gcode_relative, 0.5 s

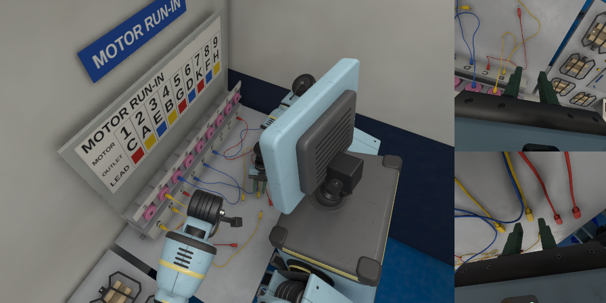R 309 -147 840, -19 46 -87, -92 -39 0, 29. L 362 203 1144, 10 2 -100, -15 99 0, 30. Base. Camera 186 370 1910, 28 -49 -83, -87 -49 -1

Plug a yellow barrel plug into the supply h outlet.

T1 G91 G1 X-2.2 Y2.4 Z-18.8 A0.0 B0.0 C-0.3 S19.9
